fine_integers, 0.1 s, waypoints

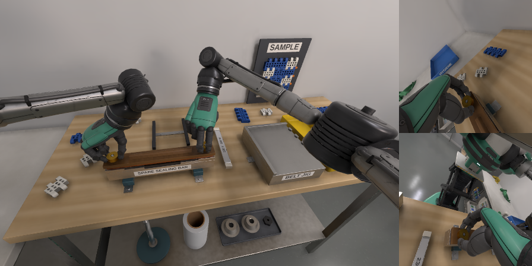R 515 -123 950, 0 1 -100, -91 42 1, 20, tips 15 28 124, 24 63 125, 6 64 125, -10 43 56, -22 42 51. L 518 130 946, 1 0 -100, -17 -98 0, 21, tips 17 -27 124, 24 -62 125, 6 -63 125, -10 -43 56, -22 -42 51. Base. Head -12 31. Camera 148 -20 1298, 76 -17 -63, -20 -98 3
51499,-12255,95013,-16871,26467,155,2001,1541,2844,12413,2409,6252,12467,560,6437,12476,-1002,4286,5591,-2190,4195,5071,51809,13014,94621,-31262,2732,-192,2054,1676,-2682,12438,2391,-6194,12502,592,-6279,12470,-1000,-4343,5562,-2182,-4167,5059,0,0,0,-2019,5488

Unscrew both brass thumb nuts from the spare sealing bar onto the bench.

51439,-12068,95008,-16875,26517,65,621,1424,5030,11717,2183,5282,12226,546,5456,12174,-1014,4309,5582,-2137,4157,5126,51608,13022,94573,-31283,2855,-130,558,1803,-4970,11698,2200,-5303,12204,594,-5507,12168,-1012,-4370,5545,-2142,-4167,5057,28,27,-2,-1949,5519
